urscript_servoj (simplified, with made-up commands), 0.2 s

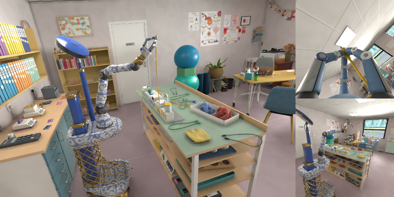R joints -6 10 -46 77 -21 -49 -135, 562 -235 1641, 67 -8 74, 73 -7 -68, 10, tips 0 -10 145, 14 2 146, -13 6 147. Torso joints 498. Base. Camera 190 -1454 1660, 21 91 -36, 96 -25 -8
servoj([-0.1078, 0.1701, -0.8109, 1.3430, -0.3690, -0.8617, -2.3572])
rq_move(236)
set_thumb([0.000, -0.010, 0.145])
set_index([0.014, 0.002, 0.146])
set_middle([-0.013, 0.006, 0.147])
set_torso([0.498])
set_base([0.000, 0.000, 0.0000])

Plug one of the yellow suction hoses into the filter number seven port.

servoj([-0.2376, 0.0305, -0.7254, 1.5456, -0.2026, -0.8503, -2.4332])
rq_move(255)
set_thumb([0.001, -0.009, 0.144])
set_index([0.004, 0.002, 0.142])
set_middle([-0.001, 0.002, 0.141])
set_base([0.000, 0.000, -0.0001])
